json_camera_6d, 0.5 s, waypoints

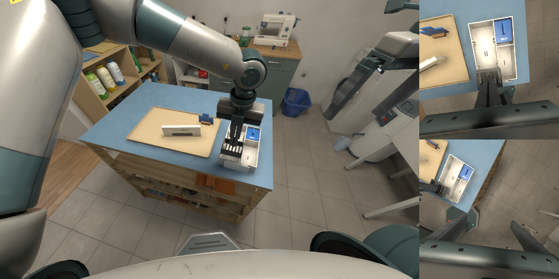R 375 -70 360, 0 65 76, 100 -7 6, 128. L 89 8 515, 0 65 76, 95 23 -20, 3. Camera 527, 0 -64 -76
{"right": {"position": [0.375, -0.070, 0.360], "rotation": [-0.089, -0.760, 0.644, 0.996, -0.068, 0.057], "gripper": 0.128}, "left": {"position": [0.089, 0.008, 0.515], "rotation": [0.304, -0.728, 0.614, 0.953, 0.229, -0.200], "gripper": 0.003}}

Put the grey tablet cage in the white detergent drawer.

{"right": {"position": [0.375, -0.070, 0.360], "rotation": [-0.089, -0.760, 0.643, 0.996, -0.069, 0.056], "gripper": 0.128}, "left": {"position": [0.088, 0.019, 0.528], "rotation": [0.304, -0.729, 0.614, 0.953, 0.229, -0.200], "gripper": 0.000}}
